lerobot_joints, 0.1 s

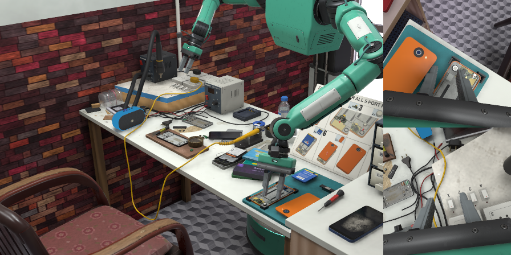R joints 51 84 -76 133 -137 55 58, 466 -373 187, 50 4 -87, 8 -100 -1, 45. L joints 66 65 -97 77 -117 47 62, 627 589 53, 31 22 -92, 56 -83 0, 34. Torso joints 732. Base. Camera 1415 1669 872, -40 -83 -40, -89 45 -4
{"right_j1.pos": 50.7, "right_j2.pos": 83.9, "right_j3.pos": -76.4, "right_j4.pos": 132.6, "right_j5.pos": -137.0, "right_j6.pos": 55.2, "right_j7.pos": 58.3, "right_grip.pos": 41, "left_j1.pos": 66.4, "left_j2.pos": 64.5, "left_j3.pos": -97.2, "left_j4.pos": 77.0, "left_j5.pos": -117.3, "left_j6.pos": 47.0, "left_j7.pos": 62.4, "left_grip.pos": 31, "t1.pos": 731.9, "forward.pos": 0.0, "left.pos": 0.0, "turn_left.pos": 0.0}

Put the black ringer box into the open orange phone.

{"right_j1.pos": 50.7, "right_j2.pos": 83.9, "right_j3.pos": -76.4, "right_j4.pos": 132.5, "right_j5.pos": -137.0, "right_j6.pos": 55.2, "right_j7.pos": 58.2, "right_grip.pos": 41, "left_j1.pos": 65.2, "left_j2.pos": 72.2, "left_j3.pos": -98.7, "left_j4.pos": 86.4, "left_j5.pos": -121.8, "left_j6.pos": 42.8, "left_j7.pos": 62.2, "left_grip.pos": 36, "t1.pos": 731.6, "forward.pos": -0.1, "left.pos": -0.1, "turn_left.pos": 0.0}
